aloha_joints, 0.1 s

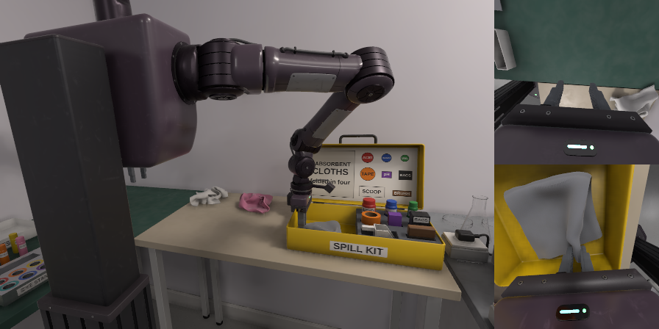R joints 81 74 -118 108 -55 -14 37, 351 -361 50, 0 0 -100, -99 12 0, 13. L joints 104 64 -118 110 -73 0 39, 430 308 182, 0 0 -100, 100 -10 0, 50. Torso joints 821. Base. Camera -461 -422 450, 94 27 -22, 27 -96 -5
[1.818, 1.112, -2.063, 1.924, -1.277, 0.005, 0.687, 0.45, 1.411, 1.299, -2.064, 1.893, -0.959, -0.238, 0.648, 0.11, 0.821, 0.000, 0.000, 0.000]

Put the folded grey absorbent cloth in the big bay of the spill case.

[1.818, 1.112, -2.063, 1.923, -1.276, 0.005, 0.687, 0.45, 1.411, 1.334, -2.070, 1.906, -0.949, -0.234, 0.578, 0.08, 0.821, 0.000, 0.000, 0.000]
